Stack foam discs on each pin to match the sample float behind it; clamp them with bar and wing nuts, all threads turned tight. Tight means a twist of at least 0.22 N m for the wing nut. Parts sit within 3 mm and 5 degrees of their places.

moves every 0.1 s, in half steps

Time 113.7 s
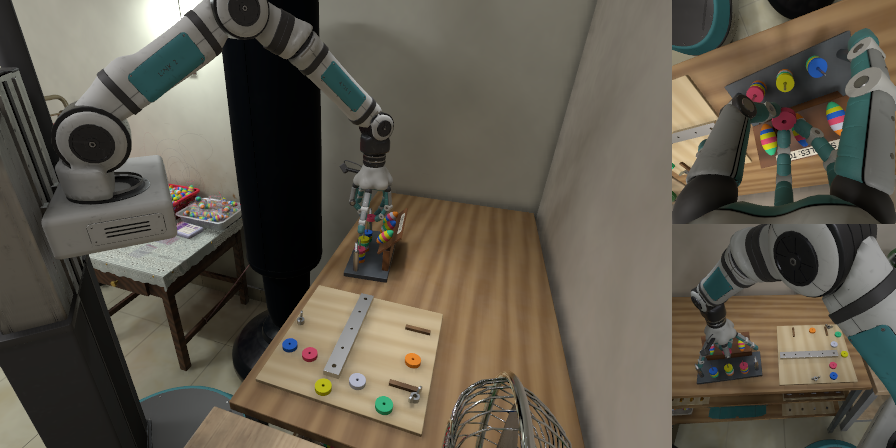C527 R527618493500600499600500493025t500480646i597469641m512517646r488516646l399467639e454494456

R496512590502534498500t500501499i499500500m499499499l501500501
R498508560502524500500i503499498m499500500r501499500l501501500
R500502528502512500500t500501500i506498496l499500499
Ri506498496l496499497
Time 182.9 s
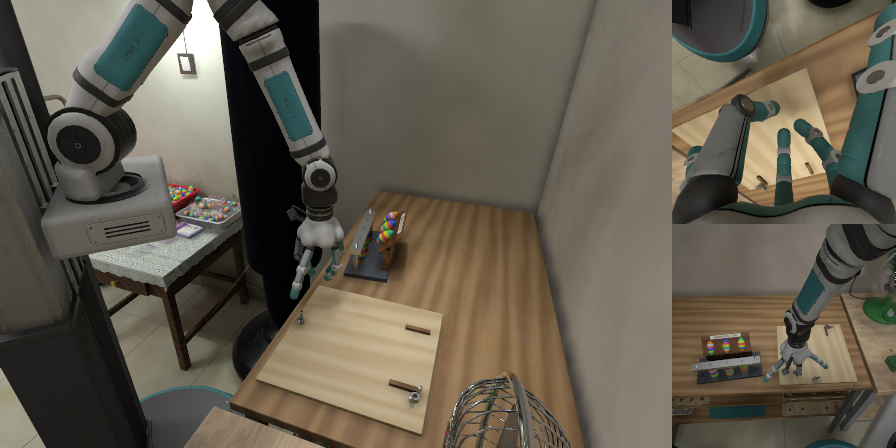C527 R491630434500600501599500485027t500478647i613464629m512517647r487518647l388464629e446476429

R447536402498496500500
R458528422
R471518448498498502500
R483508473
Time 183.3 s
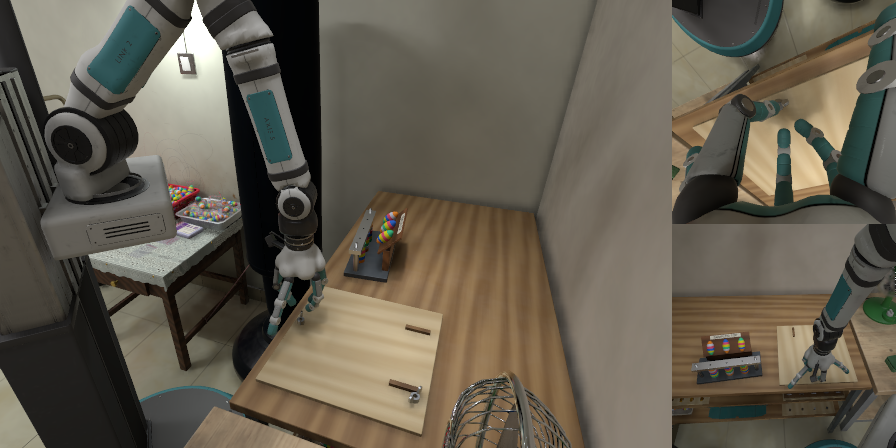C527 R482637417500600501599500488028t500478647i613464629m513518647r487518647l388464629e448478419

hold
R498498500500500500500
hold
hold
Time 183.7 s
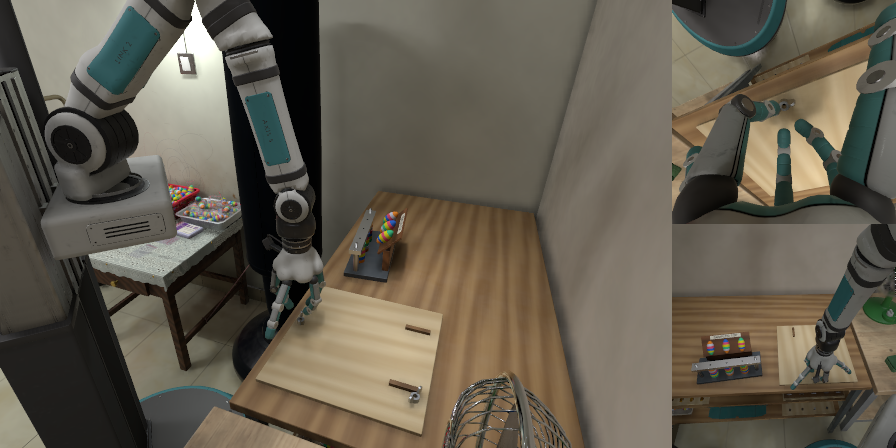C527 R481637416500600500599500488028t500478647i613464629m513518647r487518647l388464629e448478418

R498518500
R500536500500498500500
R500540498
R500534498
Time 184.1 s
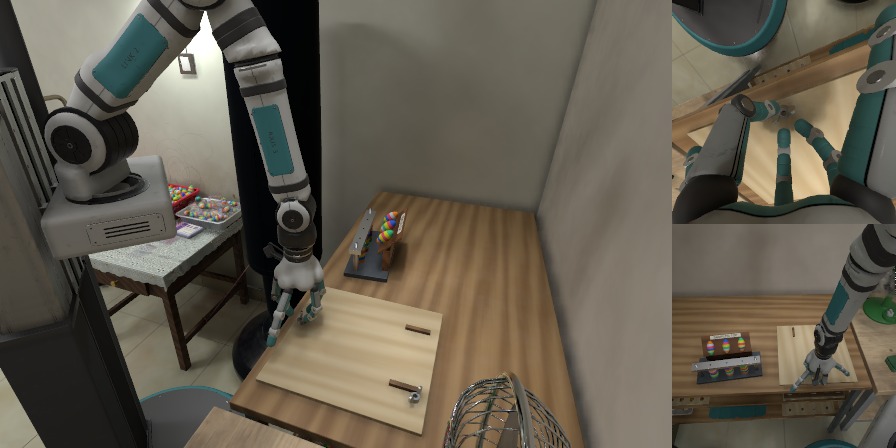C527 R482643416499600500599501489028t500478647i613464629m513518647r487518647l388464629e453483418

R498522500
R498512500t500502500m499499500r501498500
R498506500t500506500m497496500r503495500
Rm495493500
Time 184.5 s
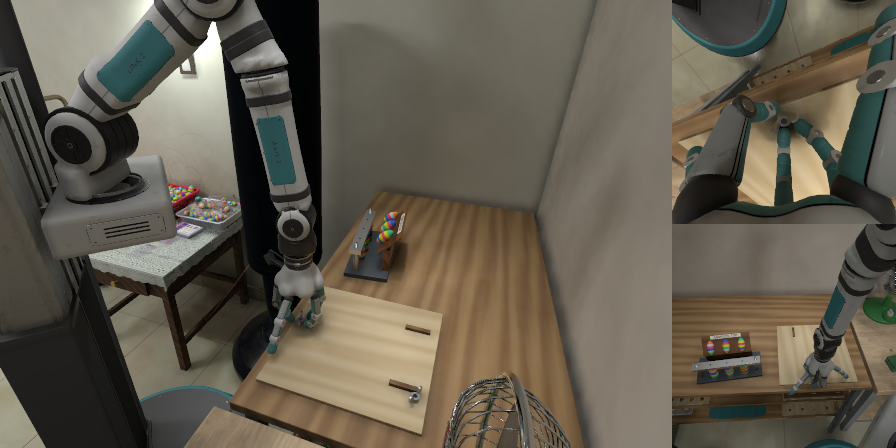C527 R482647416500600500599500489025t500480647i613464629m512517647r488516647l388464629e456486418

R498504500t500506500m497496500r504496500
Rt500501500m497495500r504496500
Rt500503498m499498499r501499499
Rt500506496i497501503m497496497r502497497l501500501
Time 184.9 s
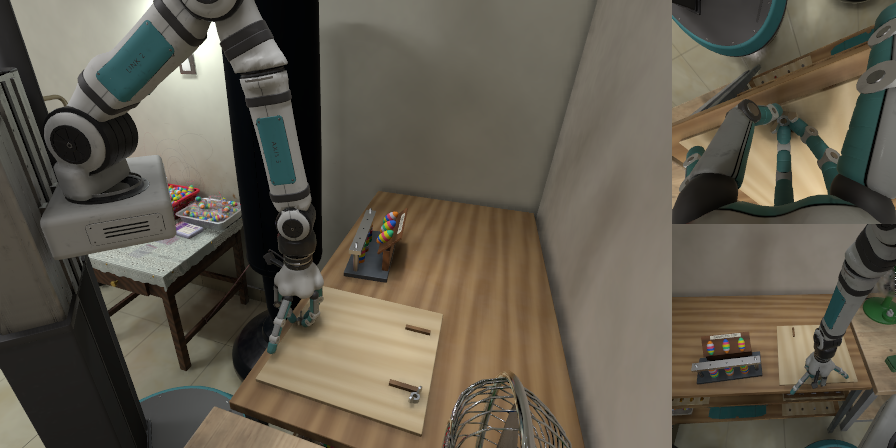C527 R482647416500600500599500489015t500483647i613464629m509512647r491512647l388464629e456486418

Ri495501505l502500502
Ri494502505l503501503
R502498500500500498500l504501503
R502476500i497501502l504502504
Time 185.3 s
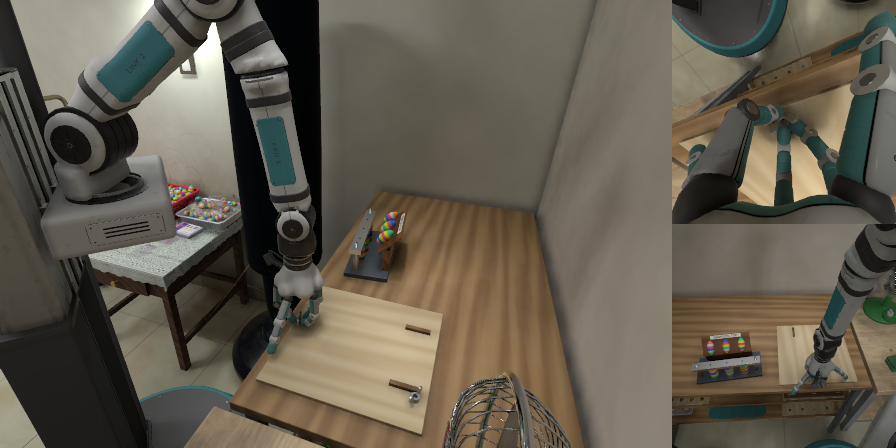C527 R481647416500600500599501489013t500484646i607465634m508511646r492511645l390464631e456486418

R505452505500494498500t500506497i496501503m498497498r502497498l504501504
R517438527500474500500t500506497i495502504m497495497r503496498l504501503
R529438550500454500500t500507497i494502504l506502505
R542448564500442500500t500508496i494502504m497494497r504495497l506502504
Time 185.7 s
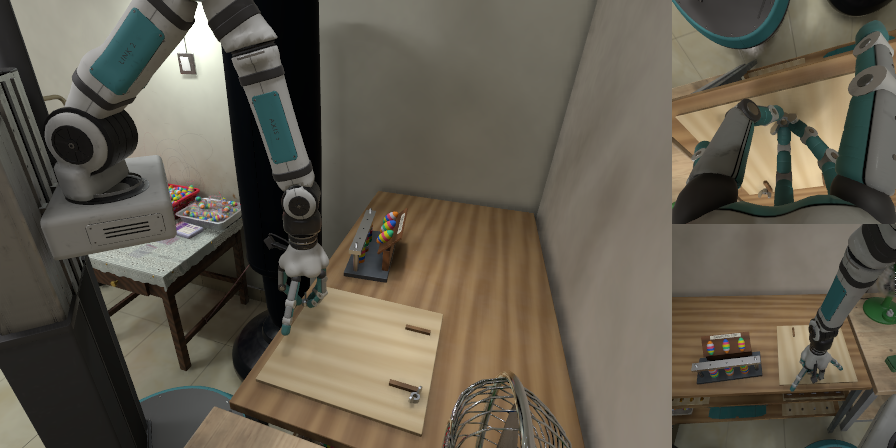C527 R485636422500600500600500507012t500485646i602467638m508511645r492511645l395466636e448478422

R545458569500436500500i495502503m496494496r504494496l506502504
R547464569500432500500t500509495i495501503m496493496r504493496l505502503
R547466571500432500500t500510495i495501503m495492495r505493496l506502504
R547466571502434500500t500511494i495501503r505492495l507502504
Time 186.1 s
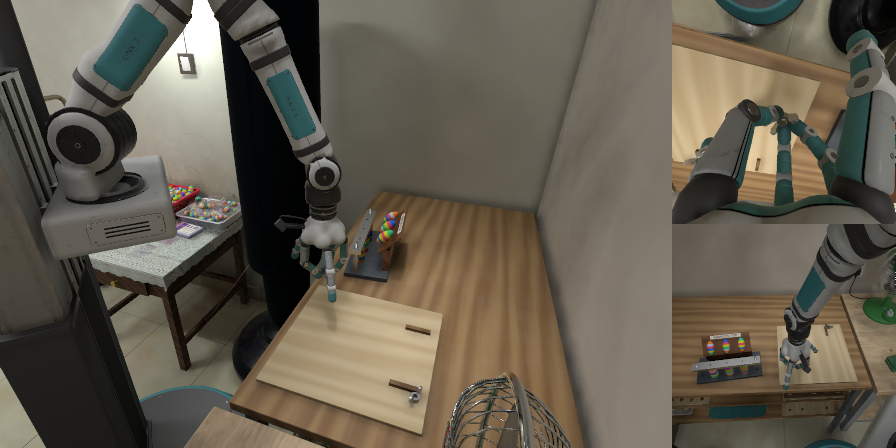C527 R496628438500600500584500554012t500486646i596469641m508511645r492511645l402468640e445476431

R547466569502434500500i495502503m494492495l506502504
R547472569502434500500
R547480571500434498500i497501502l504501502
R547486571500434498500i497501501m495491495l502501501
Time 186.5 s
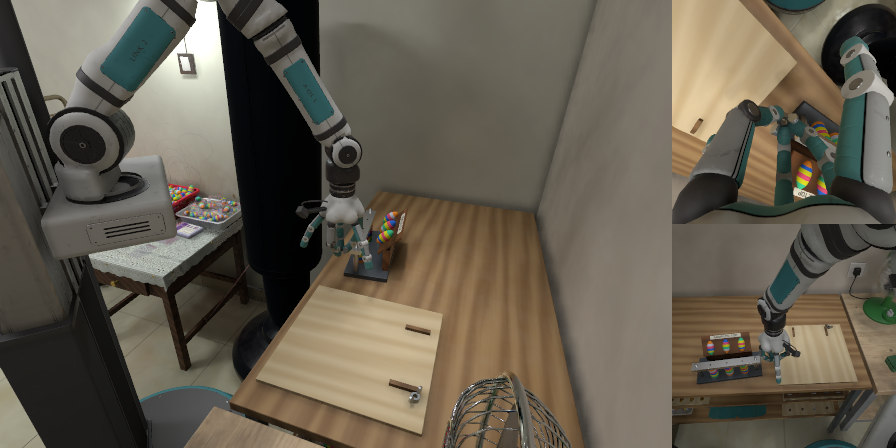C527 R506622453500600500548500588011t500486646i591470644m507511645r492511645l408470644e446478438

R545492569500436500500
R538498558502446500500l501500500
R528500542502458500500
R515500520502476498500
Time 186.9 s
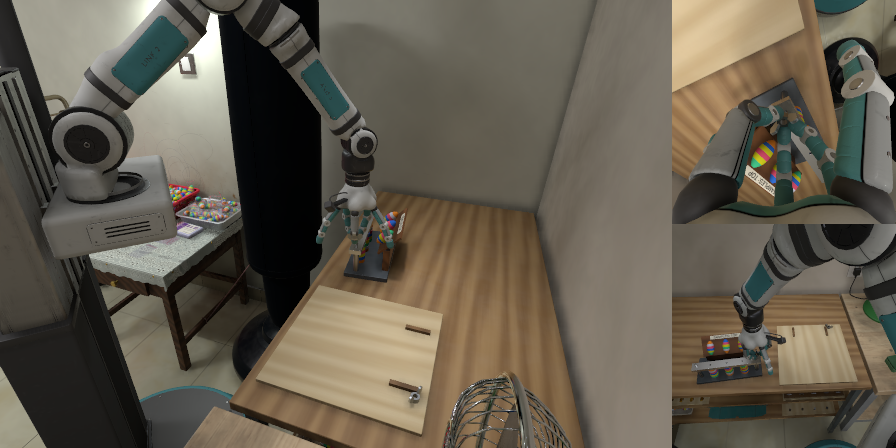C527 R515621466499600500508500600011t500486646i589471645m507511646r492511645l410471645e450483443

R503500505
hold
hold
R500498498500500500500
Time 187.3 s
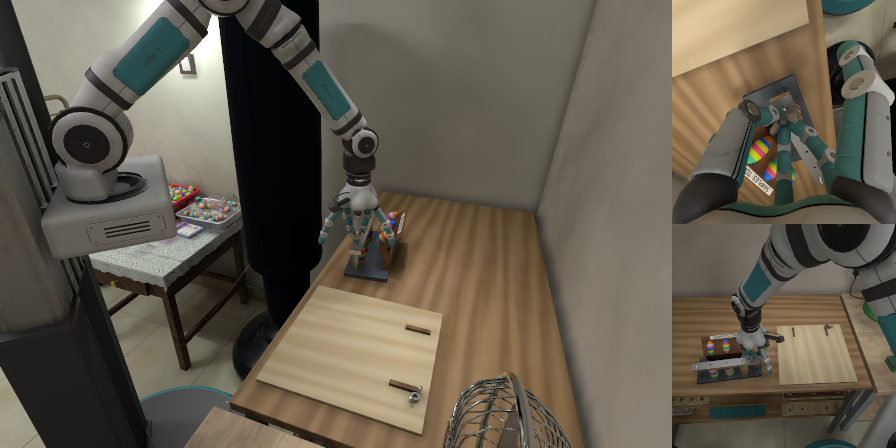C527 R515621467500600501505499600011t500486646i589471645m507511646r492511645l410471645e450483444

R498502498500490500500
R496506497500480500500
R496508497500482500500
R498508498500488500500
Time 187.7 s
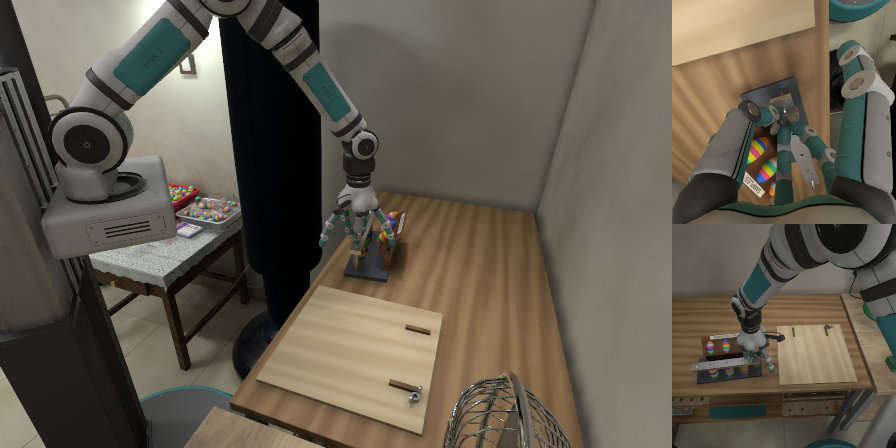C527 R515623467500600500494500600011t500486646i589471645m507511646r492511645l410471645e451484444

R498508498
R498508498
R498508498
R498510498
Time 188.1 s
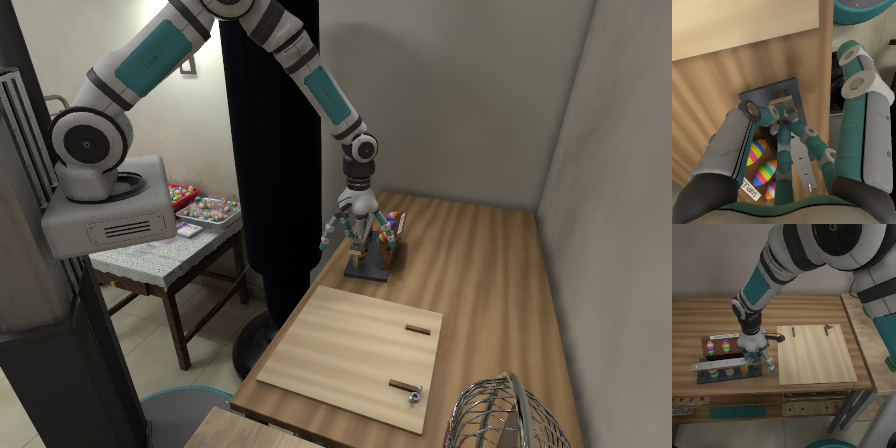C527 R515625467500600500492500600011t500486646i589471645m507511646r492511645l410471645e452485444

R498510498
R498506498
R498504498
hold
hold
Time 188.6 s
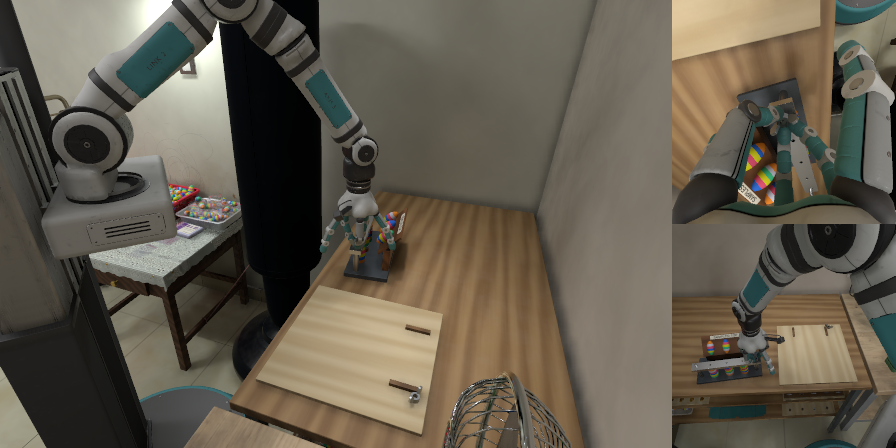C527 R515626467500600500492500600011t500486646i589471645m507511646r492511645l410471645e452486445

R499500496500536500500
R499500496500570500500
R499500496500584500500
R496500497500586500500
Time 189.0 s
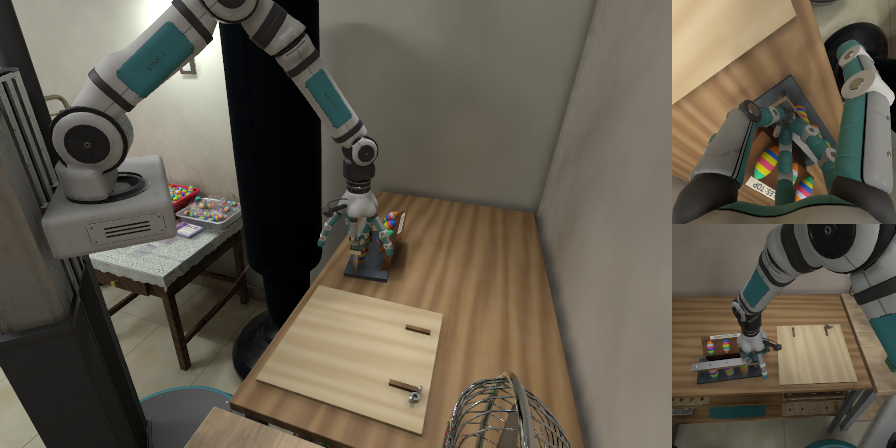C527 R515626467500600500532500595011t500487645i589471645m509510646r494513645l410471645e452486445

R496500497500586500500m492493494l501501500
R497500495500586500500
R497500495500586500500
R497500495502586500500t500509495r503489494
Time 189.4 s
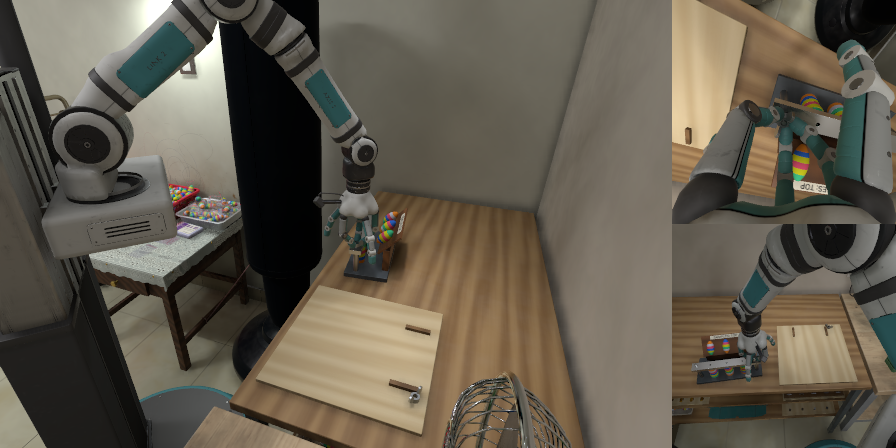C527 R515626467501600500578500563011t500487645i589471645m509510646r494513645l411471645e452486445

R496500497502586500500
R497500495500586502500
R497500495500586502500m491494494
R496500497500586500500
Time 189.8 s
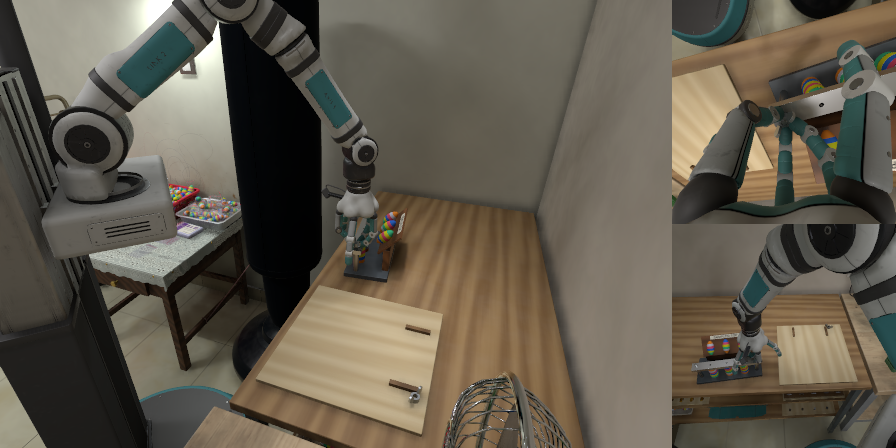C527 R515626467500600500600500505011t500487645i589471645m509510645r494512645l411472645e452486445

R496500497500586500500
R496500497502580500500t500507496m493495495r502492496
R497500495502550500500t500502499m498498499r501497499
R497500495500518500500t500499500m501500500r500501500
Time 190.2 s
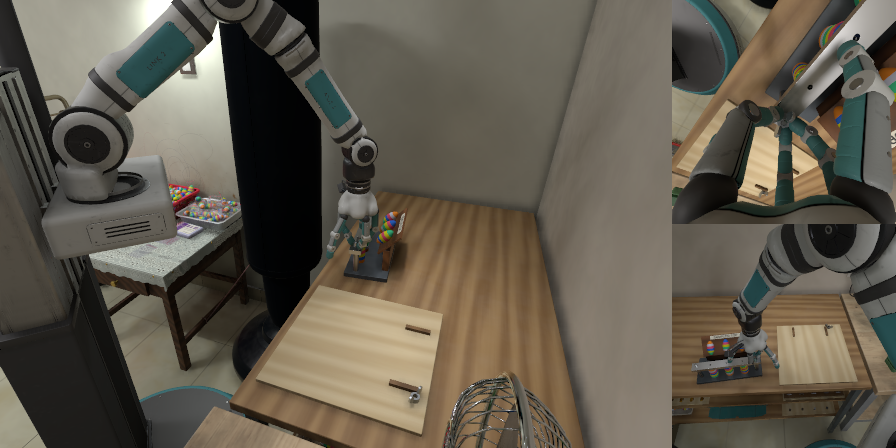C527 R515626467501600501585500447012t500486646i589471645m509510645r494513645l411472645e452486445

R496500497m500501500
Rt500499500m500501500r499501500
Rm499501500
Rt500496500i503499499m501503500r497502500l497499499
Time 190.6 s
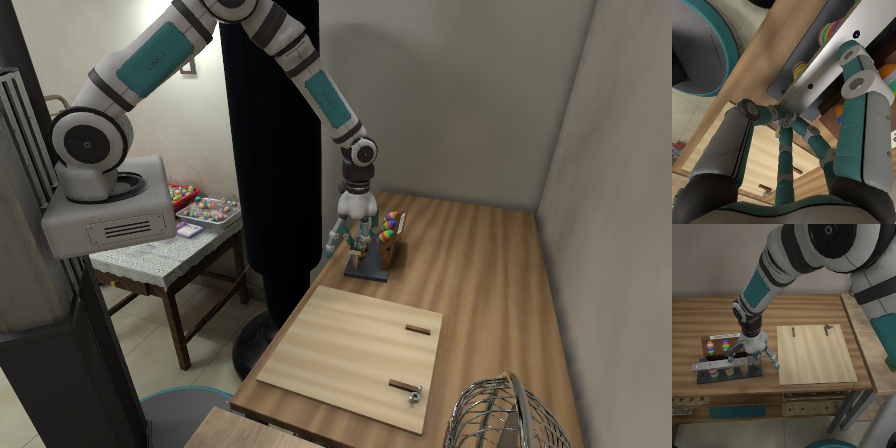C527 R515627467501600500584500446016t500485646i589471645m511512646r493514646l411471645e452486445

Rt500493500i510497495m503507500r494505500l490497495
Rt500490501i513496492m506511500r493507501l487496493
Ri513496492m504508501r494506501l487496492
Ri514495490m502504501l488496492
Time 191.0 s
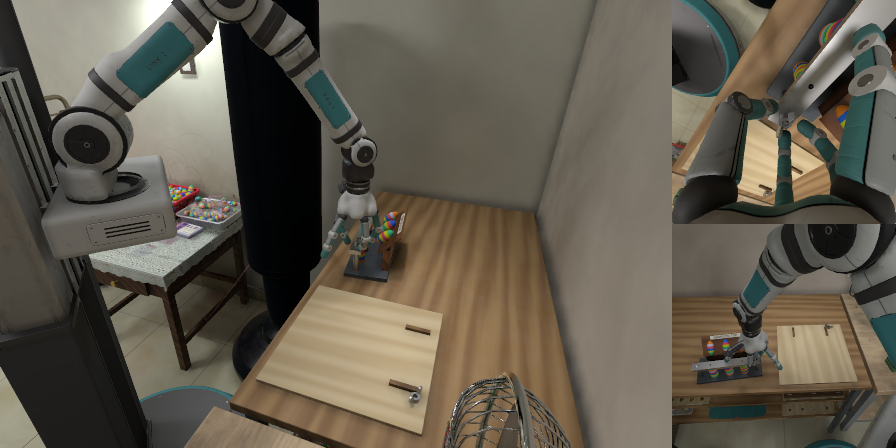C527 R515627467501600500584500446035t500475647i603467637m516521646r486521646l398467638e452486445

Ri511496492l490496492
R502496500t500499500i507498494l492497493
R520488505
R537482509i502499498l497499497
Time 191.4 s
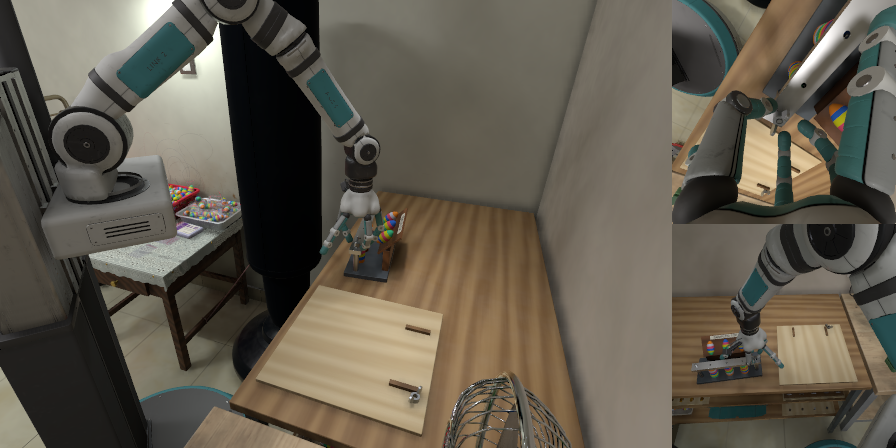C527 R518625468501600500584500446037t500474647i611464631m516521647r485522646l389464630e453487445

R544488502i503499497
R540496489
R530498476500502500500i501500498
R519498464t500503499
